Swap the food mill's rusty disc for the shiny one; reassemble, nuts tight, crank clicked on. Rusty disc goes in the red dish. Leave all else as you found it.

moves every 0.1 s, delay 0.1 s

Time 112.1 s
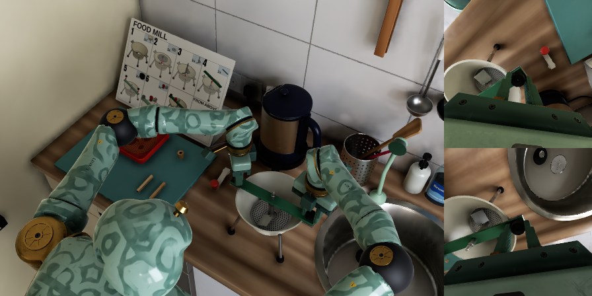C550 R552764411500600500572500430027e568696341 L506763441500600500491500600026e434707438

R500500499500558501500 L499500500500558500500
R500500499499559501500 L499500500500560500500
R500500499499560500500 L499500500500560500500
R500500499500561500500 L500500500500561500500
R500500499499560500500 L500500500499560501500
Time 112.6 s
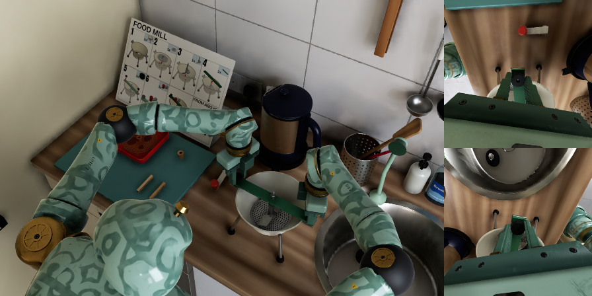C550 R552764411500600500473500404027e569697341 L506763441500600500583500555026e434703437

R500500499499560500500 L500500500500560501500
R500500499499560501500 L500500500500560500500
R500500499499559501500 L500500500500559500500
R500500499499560501500 L500500500500560500500
R500500499499560500500 L500500500500560500500
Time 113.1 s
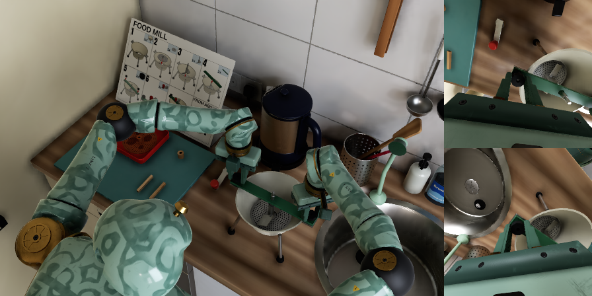C550 R552764411500600500402500482027e570699341 L506763441500600500586500449026e434701436

R500500499499560500500 L500500500500560500500
R501500499500559501500 L500499500500559500500
R501500499500559501500 L500499500500560501500
R501500499499560501500 L500500500500560501500
R501500499499560500500 L500500500500559500500
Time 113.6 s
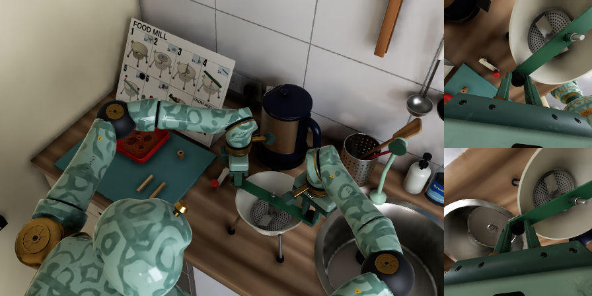C550 R552764411500600500441500581027e571702341 L506763441500600500491500400026e434698436

R501500499499560500500 L500500500500560500500
R501500499500559500500 L500500500500559500500
R501500499499560500500 L500499500500560500500
R501500499499560500500 L500499500500560501500
R501500499499560500500e500503501 L500499500500560501500
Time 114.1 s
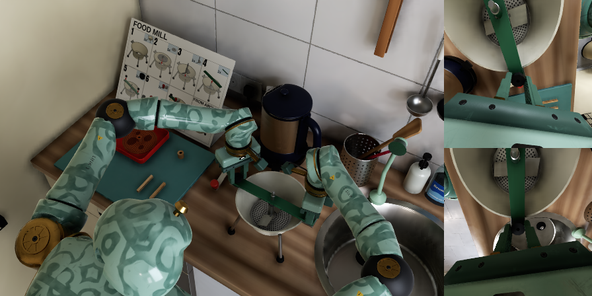C550 R552764411500600500547500588027e571705341 L506764441500600500406501465026e434697435

R501500499499559500500 L500499500499559501500
R501500498499555500500 L500499500500555501500
R501500498499535501500 L500499500500534501500
L500499500500512500500
R501500499500502500500
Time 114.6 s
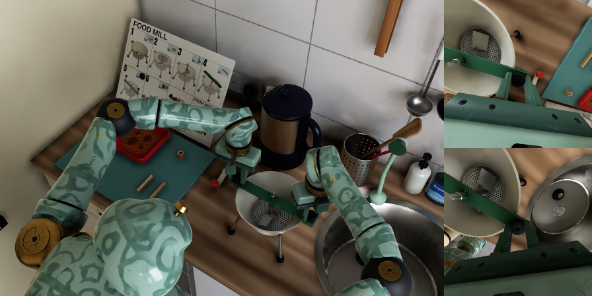C550 R552764411500600500598500521027e572708341 L506764441500600500412500548026e435696435

hold
hold
R501500499500499500511 L500499500501500500510
hold
hold
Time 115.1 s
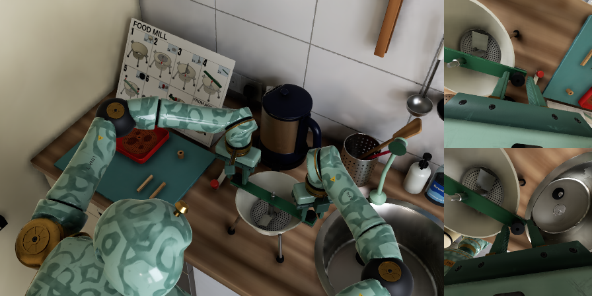C550 R552765411500600500598500520037e572708341 L506763441500600500413500548036e435696435

L499500499
R499499499500496500500 L499500499500496500500
R499499499500475500500 L500500499500475500500
R500499500500453499500 L500499499500453500500
R500499500500443499500 L500499499500443500500
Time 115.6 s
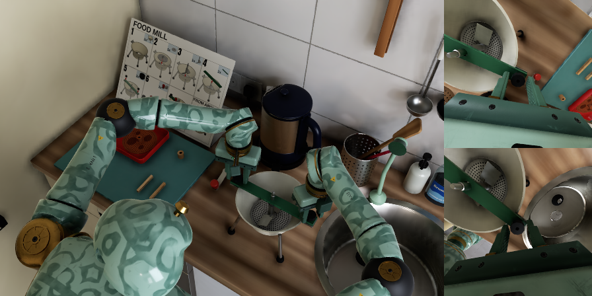C550 R552765411500600500590500544037e572708340 L506764441500600500403500525036e435696435

R499499500501440500500 L499499500500440500500
R499500500501440500500 L499500499500441500500
R500499499500441500500 L500500499500441500500
R500499499500440500500 L500500500501440500500
R499499500501440500500 L499499500501440500500
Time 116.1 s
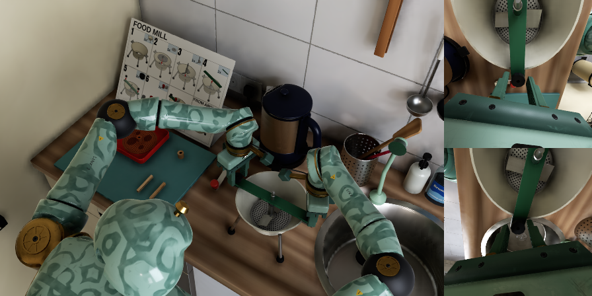C550 R552764411500600500500500600037e571704341 L506764441500600500435500424036e435697435

R499499500501440499500 L499499499500440499500
R499499500501441499500 L500500499500440499500
R500500500500440500500 L499500500501440500500
R500500499500440500500 L500499500501440500500
R500499499501441500500 L500499499500441500500
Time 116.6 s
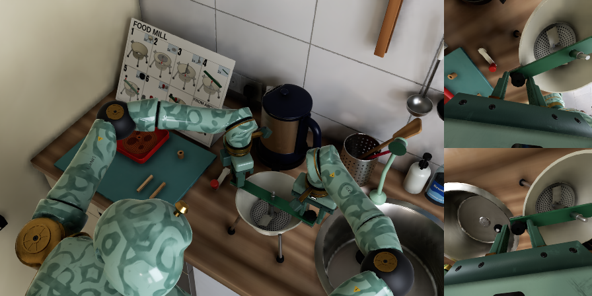C550 R552765411500600500410500543037e570701341 L506763441500600500540500408036e434699436

R500499500501441500500 L499500499500441500500
R500499500500440500500 L499500499500440500500
R499499500500441500500 L500500500501440500500
R499499500501440500500 L500500500501440500500
R500500499501440500500 L500499499500441500500
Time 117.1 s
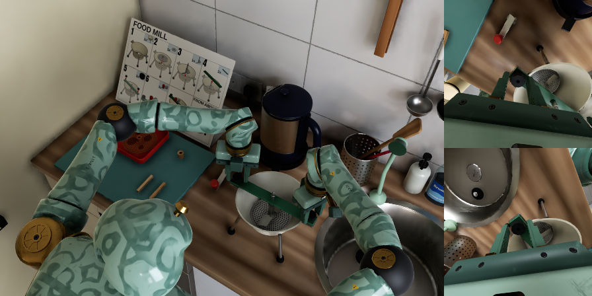C550 R552764411500600500421500438037e569699341 L506764441500600500600500496036e434701437

R500500499500440500500 L500499499500440500500
R499499500500441500500 L499500500500441500500e500508502
R500499500501441499500 L499500499500441500500
R500499499501440500500 L499500499501440500500
R500499499500440500500 L500499499501440500500
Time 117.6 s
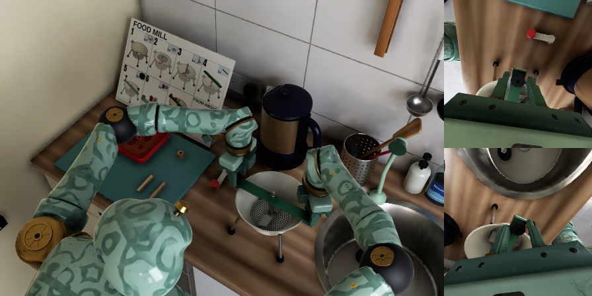C550 R552765411500600500522500402037e569697341 L506764441500600500547500588036e434704437

R500499500500445500463 L500499499500445500463
R499500500500465500500 L500500500500465500500
hold
L499500500500498500500
R500500499500504500500 L499500500500504500500
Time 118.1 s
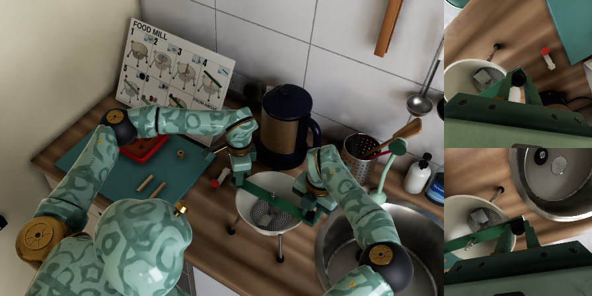C550 R552764411500600500576500435025e568696341 L506763441500600500485500599026e434707438

R500500499500525500500 L499500500500525500500
R500500499500548500500 L499500500500548500500
R500500499500558500500 L499500500500558500500
R499500499499559500500 L499500500500560500500
R499500499499560500500 L499500500500560501500
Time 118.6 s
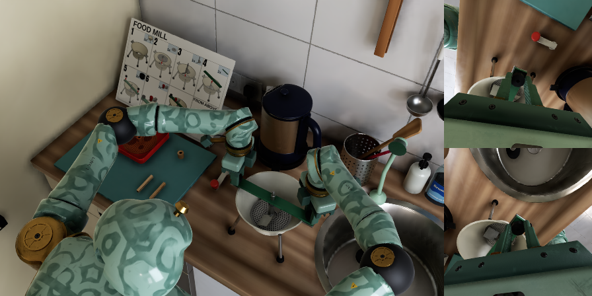C550 R552764411500600500517500401025e569697341 L506763441500600500551500586026e433705438

R499500499500560500500 L499500500500560501500
R499500500499560501500 L500500500500560500500
R499500500499559501500 L500500500499560500500
R500500500499560500500 L500500500499560500500
R500500500499560500500 L499500500500560500500
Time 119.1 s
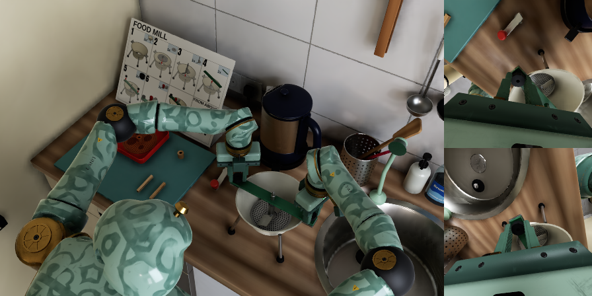C550 R552764410500600500419500441025e569698341 L506764441500600500600500491026e434702437

R500500500500560501500 L499500500500560500500
R500500500500560501500 L499500500500560500500
R500500500499560501500 L499500500500560500500
R501500500499559501500 L499500500500559500500
R501500500500559501500 L499500500500559500500
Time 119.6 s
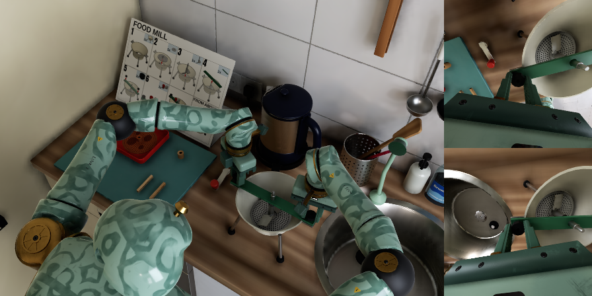C550 R552764411500600500412500548025e570701341 L506764441500600500535500406026e434699436

R501500500500560500500 L499500500500559501500
R501500500500560500500 L499500500500559501500
R501500500500560501500 L499500500500560500500
R501500500500559501500 L499500500500560500500
R502501499500560501500 L499500500500559501500
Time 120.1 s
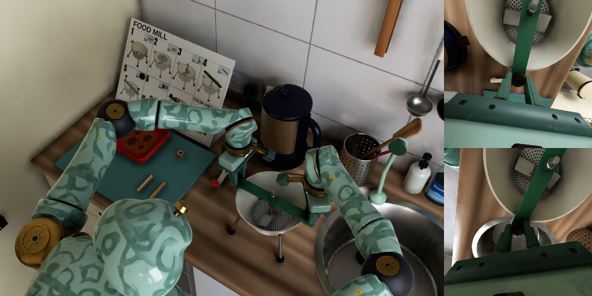C550 R552764411500600500504500600025e571704341 L506764441500600500431500428026e434697435

R502501499499560500500 L500500500500559501500
R502501499499560500500e501505499 L500500499499560501500
R501501499499559501500 L500500499500559501500
R501501498499556501500 L499500499500555501500
R501501498499535501500 L499500499500535501500
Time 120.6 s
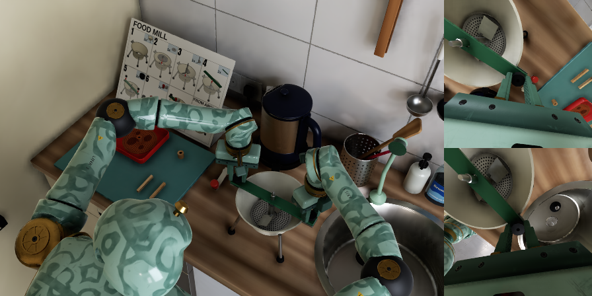C550 R552764411500600501591499541025e571707341 L506764441501600500404500529025e435696435

R501501498499513501512 L499500499500513501512
hold
hold
R500499499500500500500 L500499500500500500500
R499499500500496500500 L500499500500496500500
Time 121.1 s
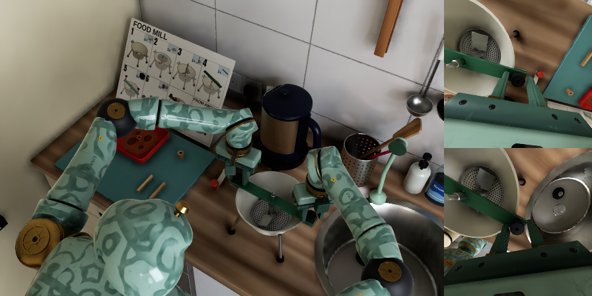C550 R552765411500600500598500520037e572708341 L506764441500600500412500548037e435696435

R499499500500475500500 L499499499500475500500
R500499500501452500500 L500499499500453500500
R500499500501442500500 L500499500500442500500
R500499499501441499500 L500499499500440500500
R499499499500441499500 L499500499501441500500
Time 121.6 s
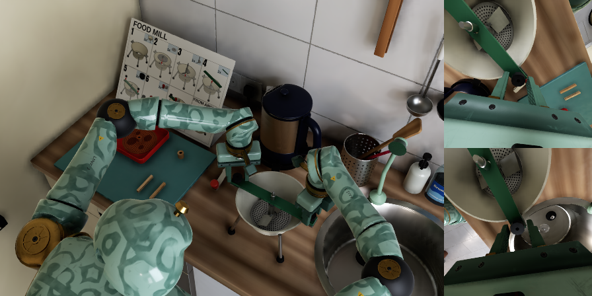C550 R552765411500600500562500578037e571706341 L506764441500600500402500481037e435696435

R499500499500440500500 L499500499501440500500
R499499500500440500500 L499500500500440500500
R500499500501440500500 L500500500500440499500
R500499500501441500500 L500499499501441499500
R500499499501440500500 L499499499501440500500
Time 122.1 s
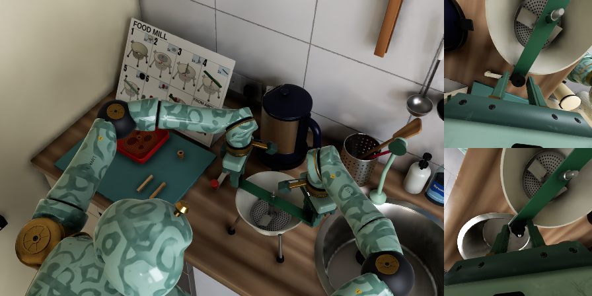C550 R552765411500600500457500590037e571703341 L506764441500600500474500403037e435698436

R500500500501440500500 L499499500500440500500
R499500500500440500500 L500500500500440500500
R499499500500440499500 L500500500500440500500
R500499500501440500500 L500500499501441500500
R500499499501440500500 L499499499501440500500
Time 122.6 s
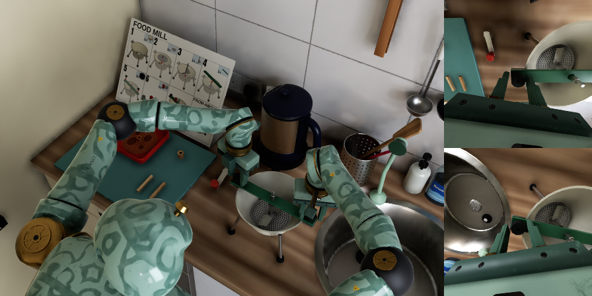C550 R552765411500600500400500500037e570700341 L506764441500600500576500435037e434700436

R500499499501441500500 L500499499500441500500
R499499500501440500500 L500500500500440500500
R499500500500441499500 L500500500501441500500
R500500499500440499500 L499500499501440500500
R500499499500441500500 L499499499500440500500
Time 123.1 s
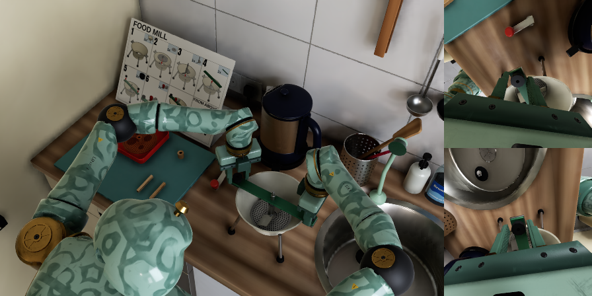C550 R552765411501600500456500410037e569698341 L506764441500600500592500539037e434702437

R500499500500440500500 L500499499500440500500
R499499500500440500500 L500500500500441500500
R499499500500440500500 L500500499500440500500
R500499499501445500500 L499500500501445500500
R500500499501465500500 L499500499500465500500
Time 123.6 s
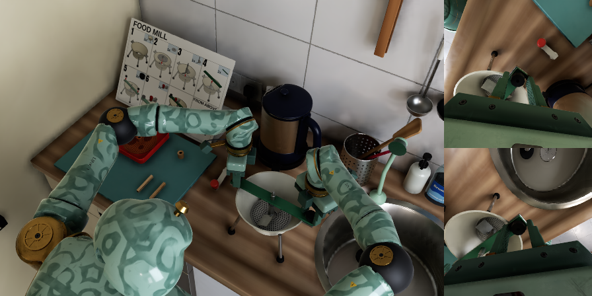C550 R552765411500600500561500421037e568696341 L506764441500600500505500600037e434705438

R500500499500488500500
L500499500500498500500
hold
hold
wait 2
L500499499
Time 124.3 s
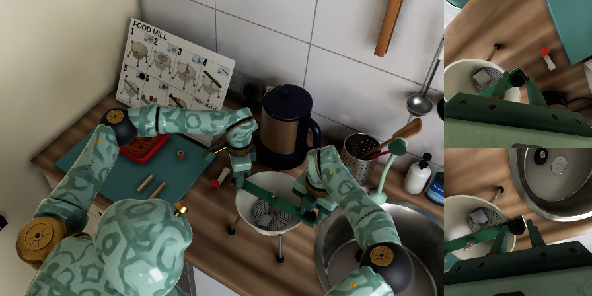C550 R552765411500600500576500435037e568696341 L506764441500600500485500599037e434706438

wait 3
R499500500500500500463 L499500499500500500463
hold
hold
R500499499 L500499499
R500499499500513500500 L500499499500514500500
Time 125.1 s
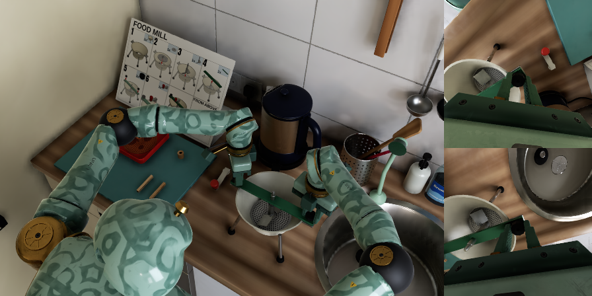C550 R552765411500600500576500435026e568696341 L506764441500600500485500599025e434706438

R500499499500537500500 L500499499500537500500
R500499499500554500500 L500499499500554500500
R500499499499558500500 L500499499500558500500
R500499499499560500500 L500499499499560500500
R500499500500559500500 L500499499499559500500
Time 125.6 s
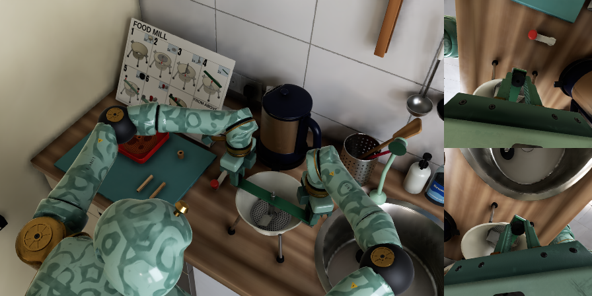C550 R552765411500600500506500400026e569697341 L506764441500600500561500580025e434704437

R500499500500560501500 L500499499500560500500
R500499500500560501500 L500499499500560500500
R500499500500560500500 L500499499500560500500
R500499500499559500500 L500499499500559501500
R500499500500559500500 L500499499500559501500
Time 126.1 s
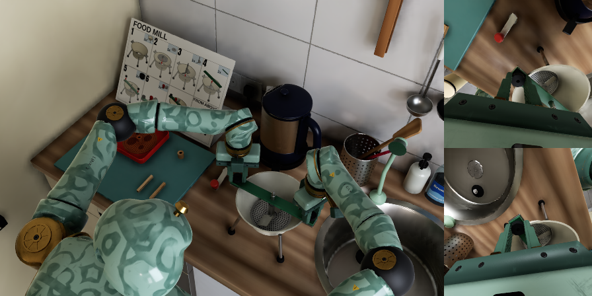C550 R552765411500600500413500451026e570699341 L506764441500600500598500480025e434701437

R500499500500559500500 L500499500500560501500
R500499499500560501500e501502500 L500499500500560501500
R500499499500560501500 L500499500500559500500
R500499499500560501500 L500499500500559500500
R500499499500559501500 L500499500500559500500
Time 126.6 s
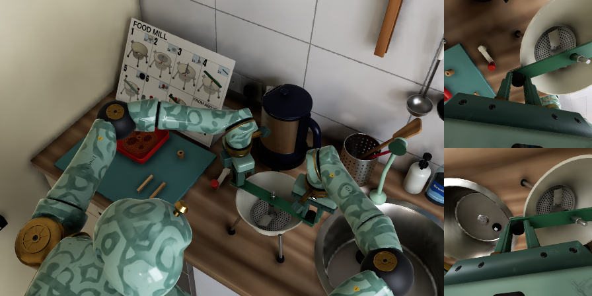C550 R552765411500600500418500557025e570701341 L506764441500600500525500403025e434699436

R500499499500560500500 L500499500499560501500
R500499499500560500500 L499499500500561501500
R500500499499560500500 L499499500500560500500
R500500499499560501500 L499499500499559500500
R500500499499560501500 L500499500499560500500
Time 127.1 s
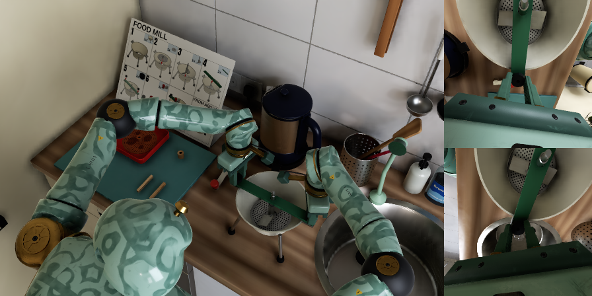C550 R552765411500600500515500599025e571703341 L506764441500600500424500435025e435697435

R500500499499560500500 L500499500500560501500
R500500499499560500500 L500499500500560501500
R500500499499560501500 L500499499500560501500
R500500499499546501500 L500499499500546501500
R500500499500522501500 L499499500500523501500
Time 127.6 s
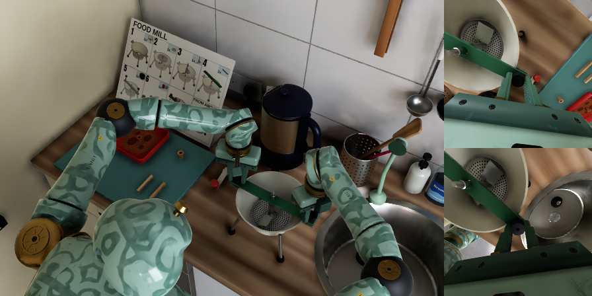C550 R552765411501600500595499531025e571707341 L506764441500600500408500538025e435696435

R500500499500506501512 L499499500500506501512
hold
hold
hold
R499499500500486500500 L500500499500486500500
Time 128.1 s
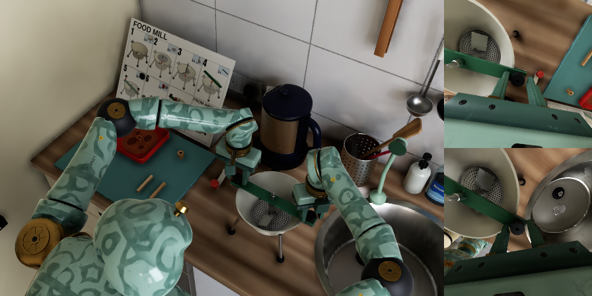C550 R552765411500600500598500520037e572708341 L506764441500600500413500549037e435696435

R500499500500462500500 L500500499500463500500
R500499499501446500500 L500499499501446500500
R499499499501442500500 L500499499501441500500
R499499500501441500500 L499499499500441499500
R499500500500440499500 L499500500500441499500
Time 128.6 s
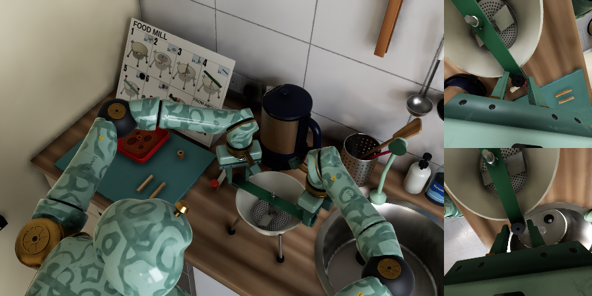C550 R552765411500600500553500585037e571706340 L506764441500600500405500470037e435696435

R499499500500440499500 L499500500500441500500
R500499500501440500500 L500500499500440500500
R500499499501441500500 L500499499501440500500
R500499499501440500500 L500499499501440500500
R500499500500441500500 L499499500501441500500
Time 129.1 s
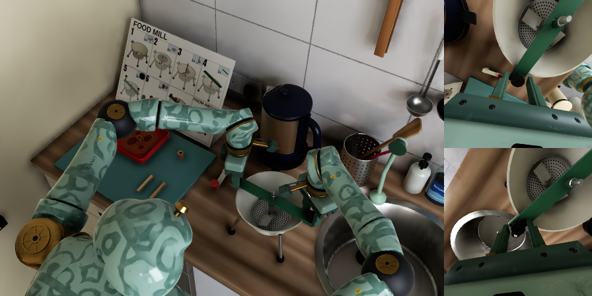C550 R552765411500600500447500584037e571702341 L506764441500600500485500401037e435698435

R499500500500441500500 L499500500500440500500
R500499500501441500500 L500500500500440500500
R500499499501440500500 L500500499501441500500
R500499499501440499500 L500499499501440500500
R499500499501440499500 L499499499501440500500
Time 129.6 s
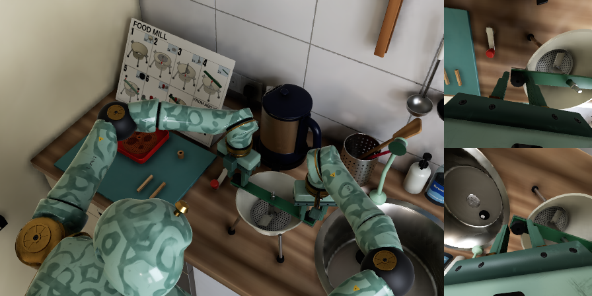C550 R552765411500600500401500489037e570700341 L506764441500600500582500443037e435700436

R499499500500440500500 L499499500501440500500
R500499500500440500500 L500500500500440500500
R500499500500441500500 L500500500500441499500e498510503
R499499499500440500500 L500500499501440500500
R499499500501441500500 L499500499500441500500
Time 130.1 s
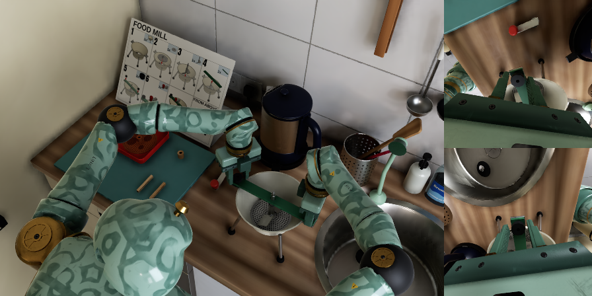C550 R552765411500600500467500406037e569698341 L506764441500600500587500550037e434703437

R500500499501441500500 L500499499500441500500
R500500499500440500500 L500499499500440500500
R500499500500440500500 L500500499501441500500
R500499500500453500463 L499500500501454500463
R499499500500478499500 L499499500500478500500
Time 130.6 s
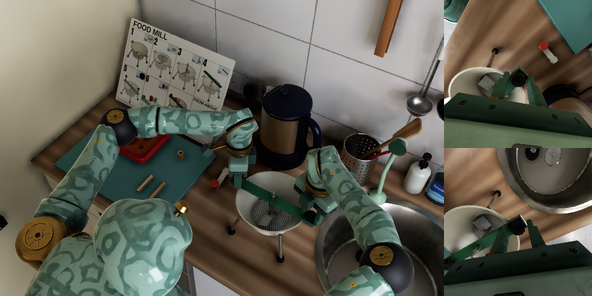C550 R552765411500600500569500427037e568696341 L506764441500600500496500600036e434706438

R499500499
R499500499500500500500
hold
hold
R500500499500525500500 L499500499500525500500
R500500499500550500500 L499500499499550500500
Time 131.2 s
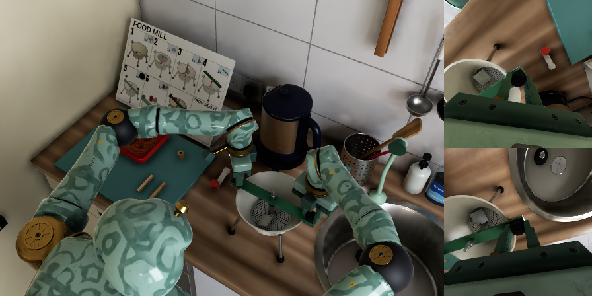C550 R552765411500600500576500435026e568696341 L506764441500600500485500599026e434707438

R499500499500559500500 L499500499499558500500
R499500499500560501500 L499500499499560500500
R499500499500560501500 L499500500500560500500
R499500500500560500500 L499500500500560501500
R499500500499559500500 L499500500500560501500
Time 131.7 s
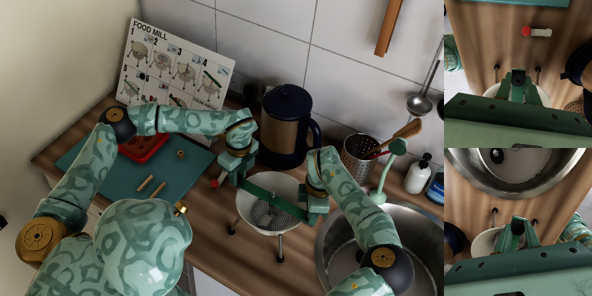C550 R552765411500600500483500401026e569697341 L506764441500600500577500564026e434704437

R499500500499559501500 L499500500500560500500
R499500500500560501500 L499500500500560500500
R500500500500560500500 L500500500500560501500
R500500500500560500500 L500500500500560501500
R500500500500560501500 L500499500500560500500
